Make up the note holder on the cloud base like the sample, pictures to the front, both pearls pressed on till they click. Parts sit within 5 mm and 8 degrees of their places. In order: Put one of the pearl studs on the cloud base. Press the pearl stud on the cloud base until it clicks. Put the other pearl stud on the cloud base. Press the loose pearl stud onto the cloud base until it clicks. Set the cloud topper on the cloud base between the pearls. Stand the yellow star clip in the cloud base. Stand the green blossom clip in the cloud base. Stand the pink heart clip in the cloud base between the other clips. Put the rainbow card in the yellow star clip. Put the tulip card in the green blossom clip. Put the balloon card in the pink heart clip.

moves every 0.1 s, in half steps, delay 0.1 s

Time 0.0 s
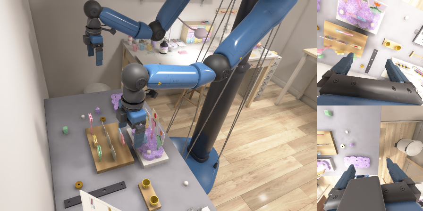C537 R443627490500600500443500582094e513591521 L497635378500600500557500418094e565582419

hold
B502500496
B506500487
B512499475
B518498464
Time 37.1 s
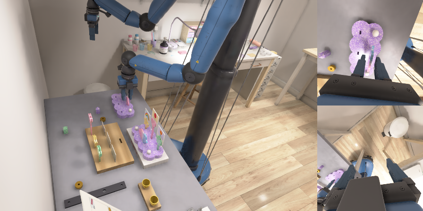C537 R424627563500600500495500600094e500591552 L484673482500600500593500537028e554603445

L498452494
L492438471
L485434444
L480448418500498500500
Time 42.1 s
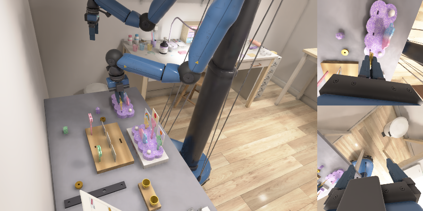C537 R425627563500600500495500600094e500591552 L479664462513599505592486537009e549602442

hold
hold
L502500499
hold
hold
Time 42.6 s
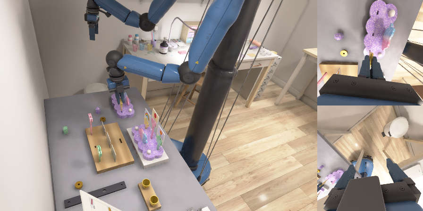C537 R425627563500600500495500600094e500591552 L479664462513599505592486537009e549602442

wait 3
L500500500
L502504499
L503508501
L503508501
L502506499
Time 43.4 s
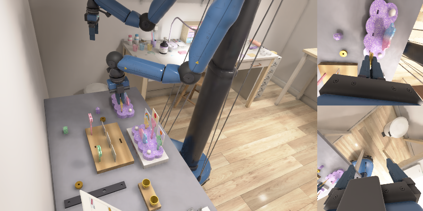C537 R425627563500600500495500600094e500591552 L479666462513599505592486537009e549602442

L499504498
L497502499
L496500499
L496500499
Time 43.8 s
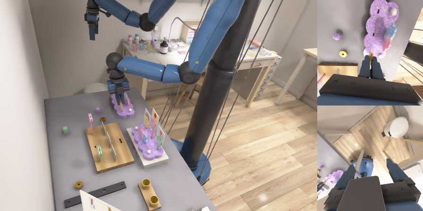C537 R425627563500600500495500600094e500591552 L479667462513599505592486537009e549602442

L497502499
L497504499501502502500
L500504500499502504500
L504504501497500510500
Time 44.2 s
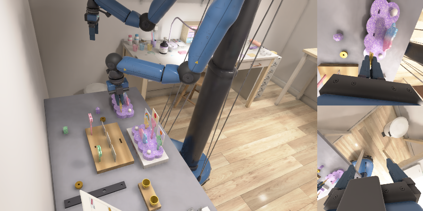C537 R425627563500600500495500600094e500591552 L478667462513599505592486536009e549602443

L507506502495500510500
L508508504495500510500
L508508504497500510500
L507508502496500508500
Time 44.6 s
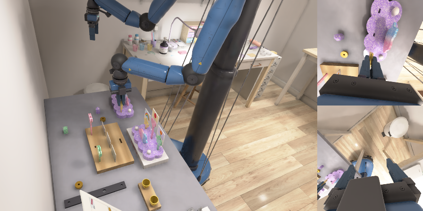C537 R425627563500600500495500600094e500591552 L480669462505600502593495536009e553603442

L505508502498500507500
L504508501499500504500
hold
hold
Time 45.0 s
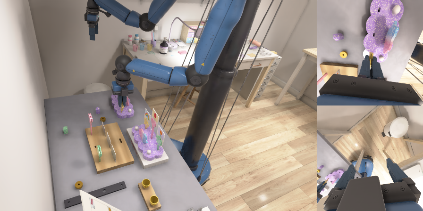C537 R425627563500600500495500600094e500591552 L480670462500600500593500536009e557603441

hold
hold
hold
hold
L501500502500500500519
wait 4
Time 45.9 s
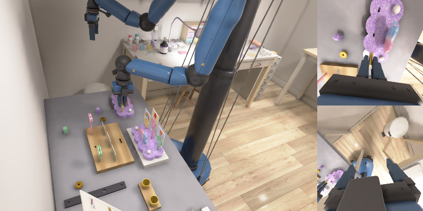C537 R425627563500600500495500600094e500591552 L481670462500600500593500536021e557603441

hold
L502488499
L502466499
L498446488
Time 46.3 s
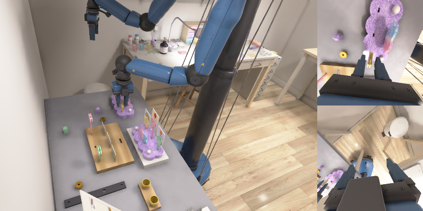C537 R425627563500600500495500600094e500591552 L481669463500600500593500536028e557603441

L493432467
L490436440500498500500
L485454416
L485470402498498501500
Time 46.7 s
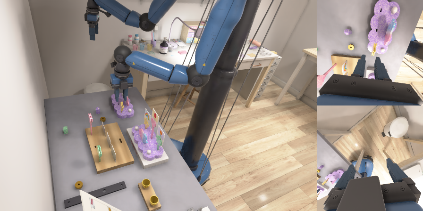C537 R425627563500600500495500600094e500591552 L479656455500600501593500537028e558603440

L484478395498496501500
L484484395
L484488395499496498500
L486494393497496499500
